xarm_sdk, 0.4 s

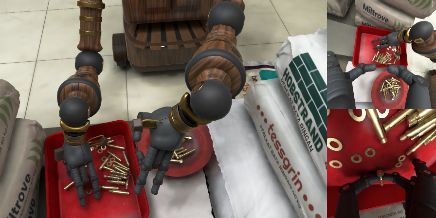R 645 -332 136, 37 -15 -92, 79 57 23, 1, tips 0 -12 128, 23 77 145, 0 7 130, -23 80 145. L 695 -146 364, -12 -63 -77, -97 -10 23, 22, tips 0 21 129, 23 -102 130, 0 -19 131, -23 -102 130. Camera 1102 -123 992, -63 6 -77, 11 99 -1
right.set_servo_cartesian([645.1, -331.6, 136.0, 166.0, 19.2, 121.0])
right.set_gripper_position(6)
right.move_thumb(0.0, -11.6, 128.2)
right.move_index(23.0, 77.3, 145.5)
right.move_middle(0.0, 6.9, 130.2)
right.move_ring(-23.0, 79.6, 144.8)
left.set_servo_cartesian([694.6, -145.6, 364.2, 163.3, -37.0, -74.1])
left.set_gripper_position(147)
left.move_thumb(0.0, 20.9, 129.2)
left.move_index(23.0, -101.5, 130.2)
left.move_middle(0.0, -18.6, 130.6)
left.move_ring(-23.0, -101.5, 130.2)

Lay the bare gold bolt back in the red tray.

right.set_servo_cartesian([645.6, -331.1, 133.1, 166.1, 19.3, 121.3])
right.set_gripper_position(0)
right.move_thumb(0.0, -4.9, 123.9)
right.move_index(23.0, 77.8, 145.1)
right.move_middle(0.0, -5.3, 121.7)
right.move_ring(-23.0, 79.3, 144.9)
left.set_servo_cartesian([695.9, -144.1, 364.1, 163.3, -37.0, -73.9])
left.move_thumb(0.0, 21.0, 129.3)
left.move_index(23.0, -102.5, 129.5)
left.move_middle(0.0, -18.6, 130.5)
left.move_ring(-23.0, -102.5, 129.5)
